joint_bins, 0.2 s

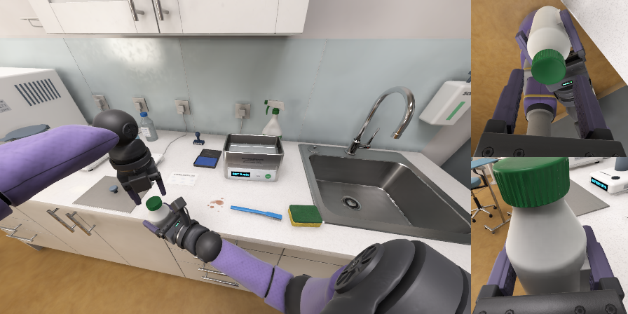R joints 7 12 -28 96 -4 -5 -163, 435 -19 102, 89 45 0, 45 -89 0, 53. L joints 102 0 -100 55 103 -88 -132, 424 -27 196, 0 0 -100, -10 -100 0, 46. Torso joints 473. Camera 101 -51 500, 65 -46 -60, -58 -82 0

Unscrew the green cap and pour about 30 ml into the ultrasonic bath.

128 128 128 128 128 128 128 178 119 130 126 133 122 136 128 171 128
